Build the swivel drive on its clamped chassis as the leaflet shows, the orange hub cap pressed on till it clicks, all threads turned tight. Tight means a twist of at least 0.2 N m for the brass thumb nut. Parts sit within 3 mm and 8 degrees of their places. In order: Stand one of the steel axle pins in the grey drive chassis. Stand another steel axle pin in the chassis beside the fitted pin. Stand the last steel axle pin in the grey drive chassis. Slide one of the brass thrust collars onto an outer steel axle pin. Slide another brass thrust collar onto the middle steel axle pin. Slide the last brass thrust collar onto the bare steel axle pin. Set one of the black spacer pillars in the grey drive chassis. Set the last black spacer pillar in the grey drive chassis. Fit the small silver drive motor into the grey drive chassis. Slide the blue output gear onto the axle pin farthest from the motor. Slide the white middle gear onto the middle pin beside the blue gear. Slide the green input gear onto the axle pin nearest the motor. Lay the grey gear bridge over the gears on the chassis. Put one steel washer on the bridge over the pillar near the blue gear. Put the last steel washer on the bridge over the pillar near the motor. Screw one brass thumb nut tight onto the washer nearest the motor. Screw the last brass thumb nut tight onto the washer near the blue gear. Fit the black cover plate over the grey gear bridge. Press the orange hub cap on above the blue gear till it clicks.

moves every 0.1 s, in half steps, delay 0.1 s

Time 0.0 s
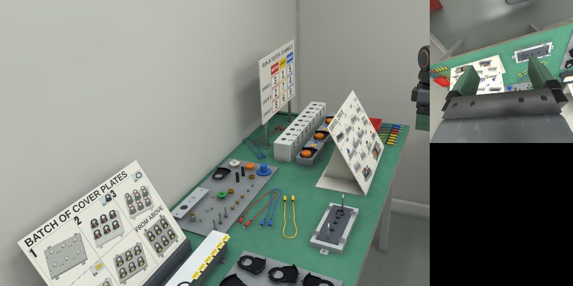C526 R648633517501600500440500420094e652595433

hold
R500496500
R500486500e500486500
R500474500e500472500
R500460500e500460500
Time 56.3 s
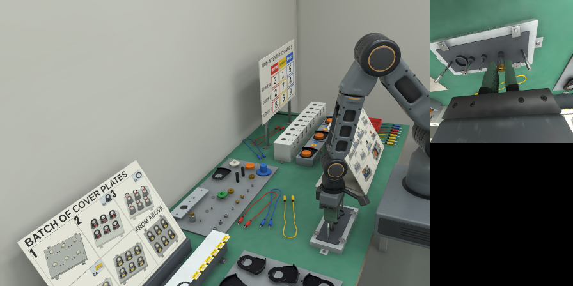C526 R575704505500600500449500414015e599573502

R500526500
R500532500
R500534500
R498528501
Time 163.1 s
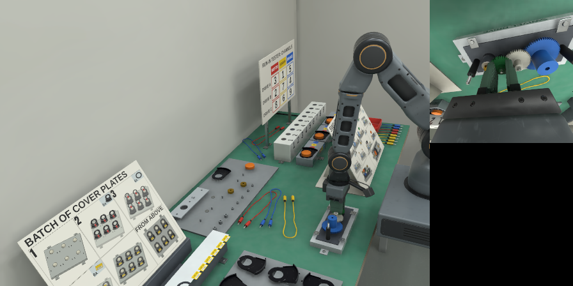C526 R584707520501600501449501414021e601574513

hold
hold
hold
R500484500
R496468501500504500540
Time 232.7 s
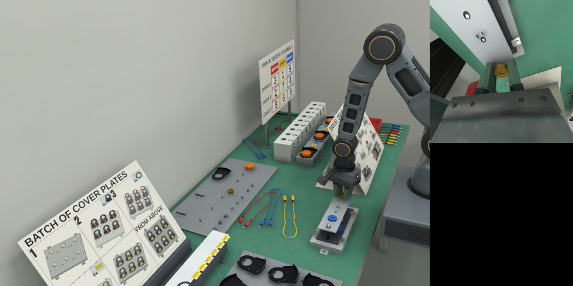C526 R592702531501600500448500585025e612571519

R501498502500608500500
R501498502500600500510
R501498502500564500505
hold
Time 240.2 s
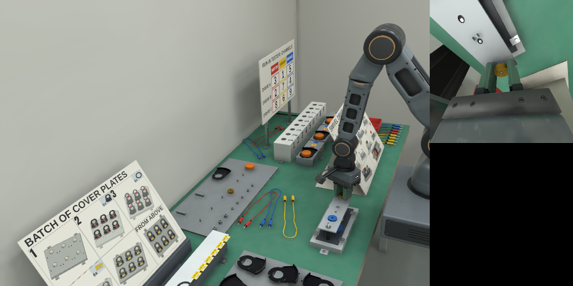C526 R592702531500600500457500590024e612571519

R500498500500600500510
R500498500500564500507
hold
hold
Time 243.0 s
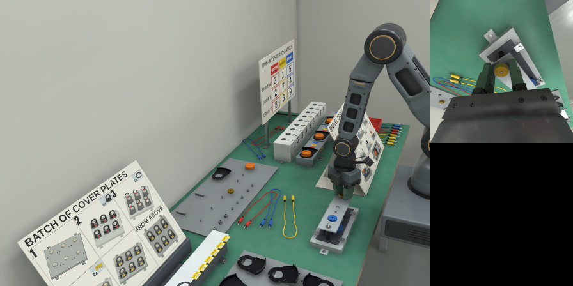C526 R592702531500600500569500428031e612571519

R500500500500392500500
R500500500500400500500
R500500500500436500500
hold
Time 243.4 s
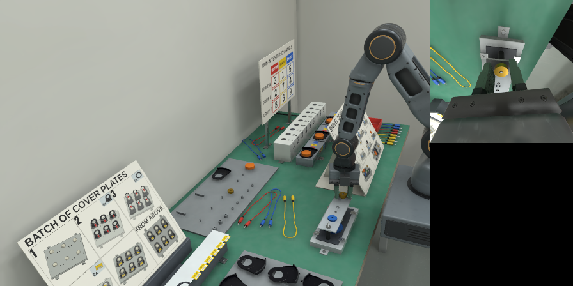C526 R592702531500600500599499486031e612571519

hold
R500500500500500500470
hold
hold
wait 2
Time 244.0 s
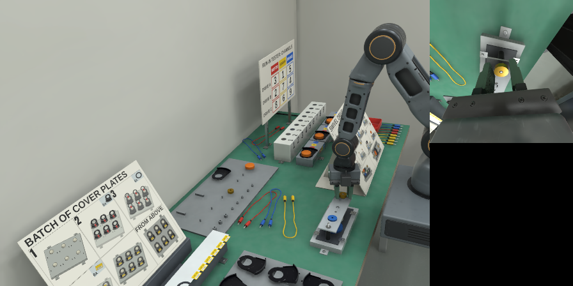C526 R592702531500600500599500488024e612571519

hold
hold
hold
R500500500500546500500
R500500500500592500500
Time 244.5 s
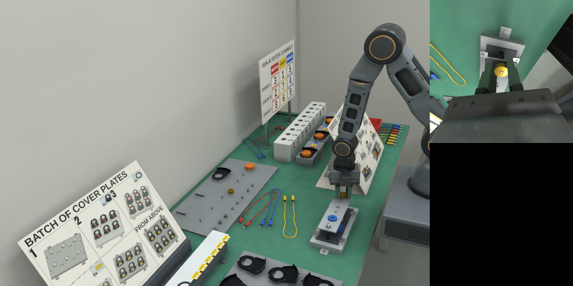C526 R592702531500600500597499475024e612571519

R500500500500610500500
R500500500500610500500
R500500500500612500500
R500500500500612500500
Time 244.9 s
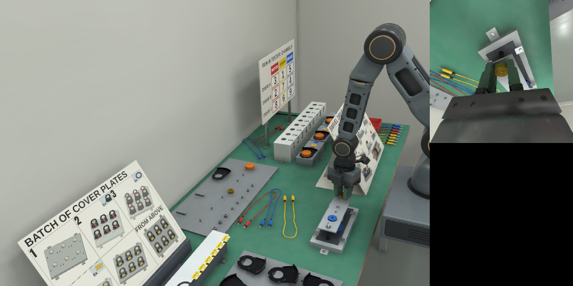C526 R592702531500600500549500413024e612571519

R500500500500610500500
R500500500500610500500
R500500500500612500500
R500500500500612500500
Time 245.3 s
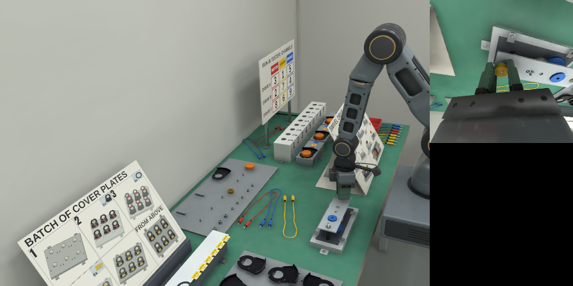C526 R592702531500600500471500404024e612571519

R500500500500612500500
R501500502500610500500
R501500502500610500500
R501498502500612500500
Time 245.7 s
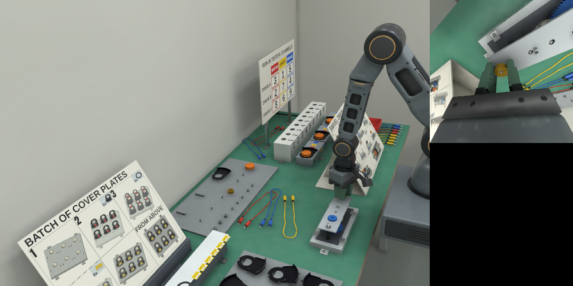C526 R592702531500600500411500455024e612571519

R501498502500614500500
R501498502500614500500
R500500500500614500500
R502500499500606500500
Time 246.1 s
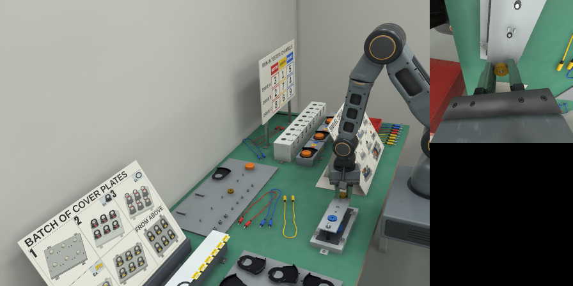C526 R592702531500600500406500534026e612571519

R500500500500568500500
hold
R500500500500506500500
hold
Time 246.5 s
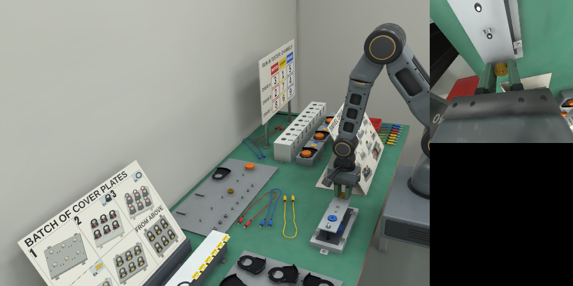C526 R592702531501600500420500560024e612571519

hold
R500500500500536500500
R500500500500570500500
R500500500500584500500
R500500500500586500500
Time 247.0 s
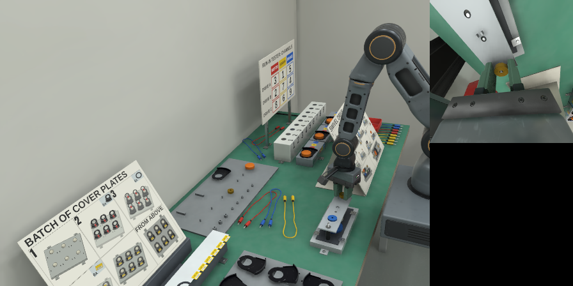C526 R592702531501600500443500582026e612571519

R500500500500586500500
R500500500500580500500
R501500502500550500500
hold
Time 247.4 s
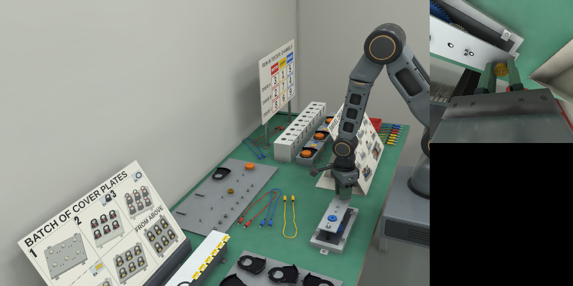C526 R592702531501600500497500600025e612571519

R500500500
hold
hold
R500500500500500500510
R500500500500500500508
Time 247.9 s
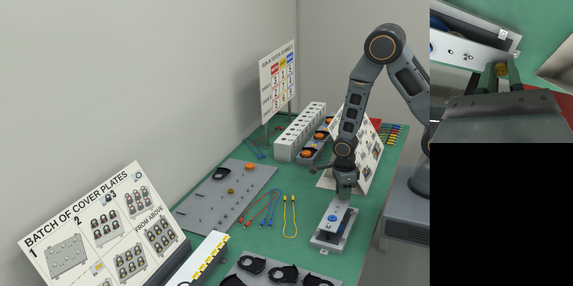C526 R592702531501600500500500600025e612571519

hold
hold
hold
hold
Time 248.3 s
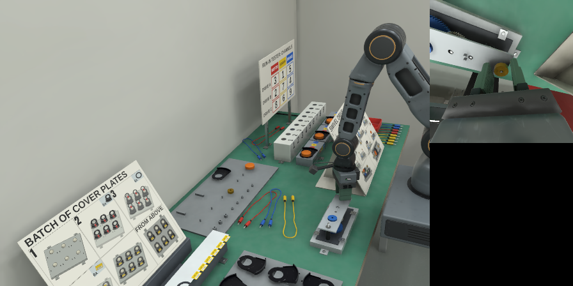C526 R592702531501600500500500600033e612571519

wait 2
R500500500500454500500
R501500502500408500500
R501500502500388500500
R501500502500388500500
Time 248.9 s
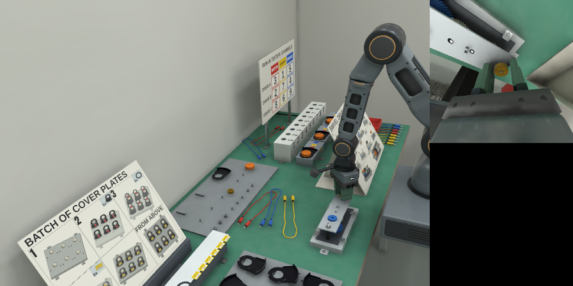C526 R592702531501600500459500591033e612571519

R500500500500386500500
R498498501500392500500
R498486501500430500500
R495472504500470500508
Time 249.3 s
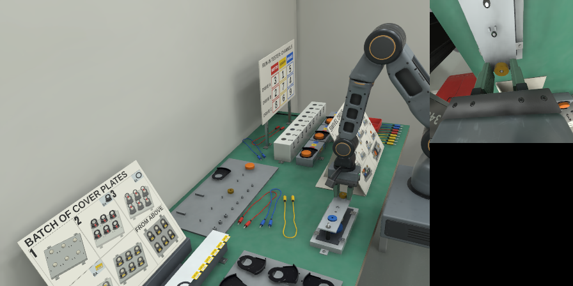C526 R592702531501600500407500536033e613570518

R482464509500482500500
R462468516500474500500
R445486524500468500500
R435502530500464500500
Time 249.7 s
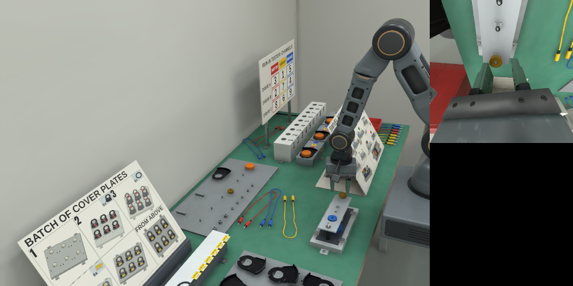C526 R587695534500600500402500518041e615568517

R424512532500464500500
R417512536500464500500
R412514539500464500500
R406516541500464500500
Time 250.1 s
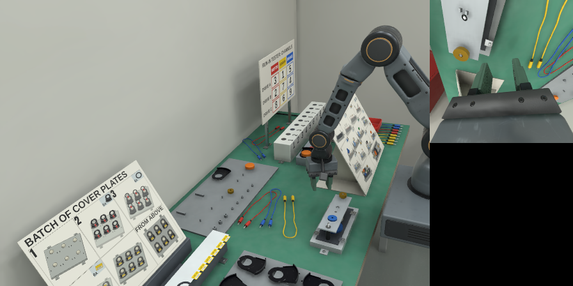C526 R571697541501600500400501492041e606575521

R404516543500464500500
R403514544500464500500
R404514543498464501500
R404516543500464503500
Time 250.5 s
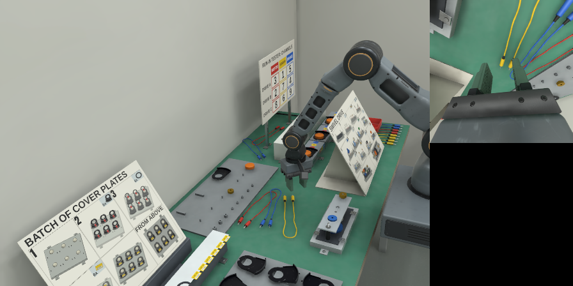C526 R551700551501600500406501466041e596587525

R404516543501464502500
R407514540501464502500
R415514537501464502500
R421514535501462502500
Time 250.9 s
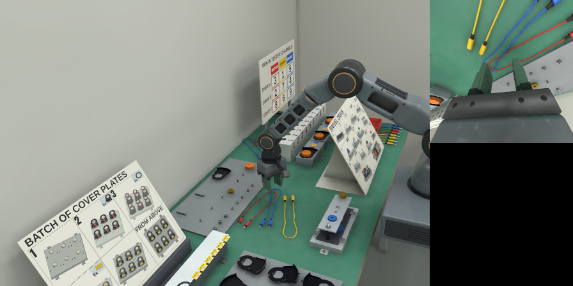C526 R531704560501600500419501442041e587602529

R430516530500464500500
R439520526500466500500
R455530519501472502500
R472536513500480503500
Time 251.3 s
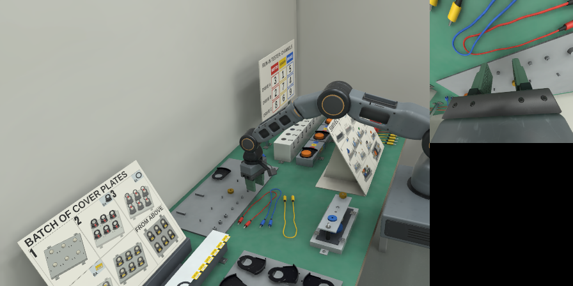C526 R517708566501600500436501423041e582619531

R486534508500490503500
R495526504501496502500
R498514501
hold
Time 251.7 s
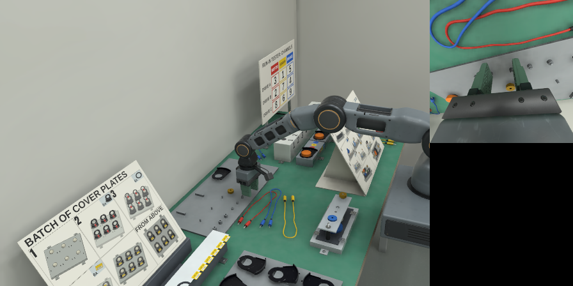C526 R515714568501600500442501418041e581626532

R500500500500500500500
hold
B501500500
B510500500
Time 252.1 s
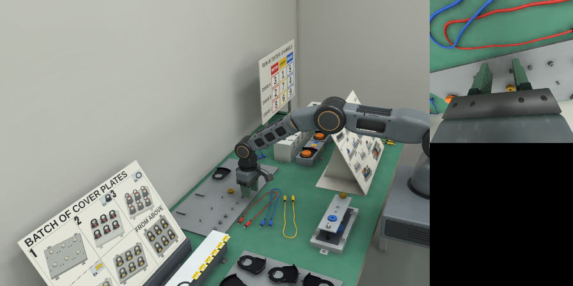C526 R514714568500600500442501418041e581626532

B525500500
B539500500
B544500500
B540500500
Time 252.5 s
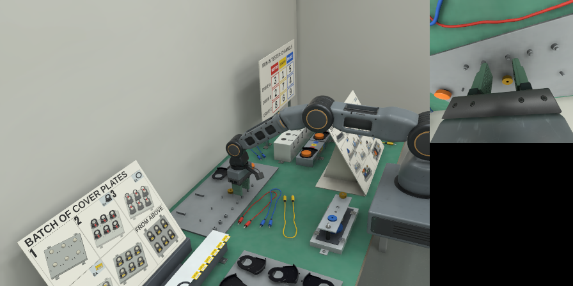C526 R502715575501600500442501418041e568626539

B527500500
B512500500
hold
hold
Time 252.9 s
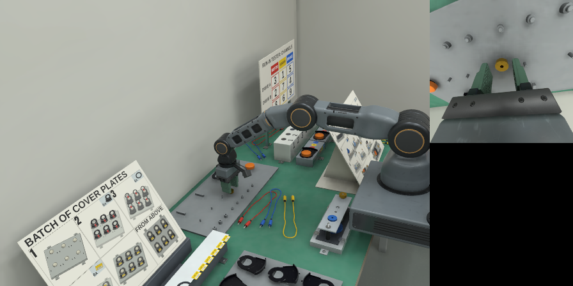C526 R496714578501600500442501418041e562626543

hold
hold
hold
hold
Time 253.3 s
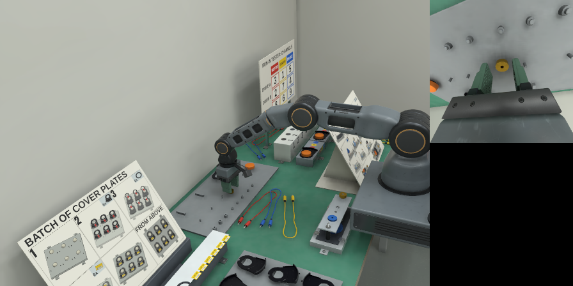C526 R496714578500600500442501418041e562626543

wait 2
R500510500
R497520500
R497522500
R499516498
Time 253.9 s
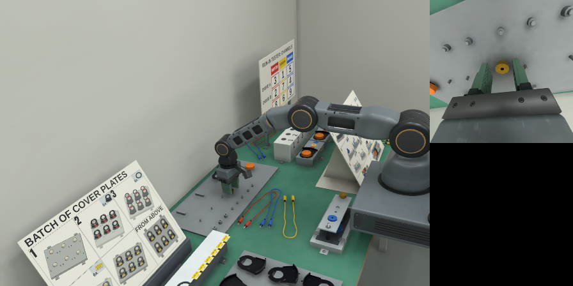C526 R496717578501600500442501418041e562629543

R502510499
hold
hold
R498500501500500500473
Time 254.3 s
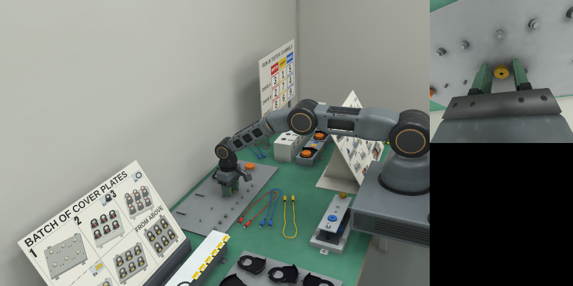C526 R496719578501600500442501418041e562630543

hold
R500500500
hold
hold
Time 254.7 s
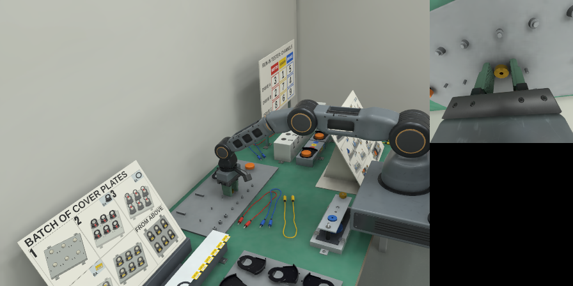C526 R496719578501600500442501418026e562630543

hold
hold
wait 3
R500486500
R502470499500498500500
